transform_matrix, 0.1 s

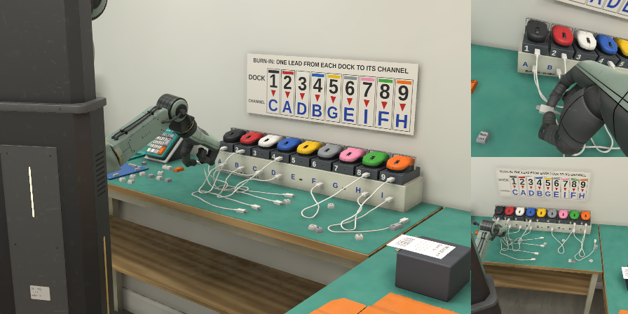R 471 -180 66, 28 23 -93, 66 -75 1, 0, tips 23 42 128, 26 69 131, 8 54 75, -14 52 67. Base. Camera -1298 -672 552, 95 20 -24, 21 -98 0
matrix: 0.695 0.663 0.278 0.471 0.620 -0.749 0.235 -0.180 0.364 0.009 -0.932 0.066; gripper: 0.000; thumb: 0.023 0.042 0.128; index: 0.026 0.069 0.131; middle: 0.008 0.054 0.075; ring: -0.014 0.052 0.067
base: 0.000 0.000 0.000

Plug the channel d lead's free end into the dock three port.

matrix: 0.784 0.538 0.310 0.476 0.508 -0.843 0.177 -0.199 0.357 0.019 -0.934 0.076; thumb: 0.025 0.061 0.118; index: 0.028 0.050 0.119; middle: 0.008 0.053 0.076
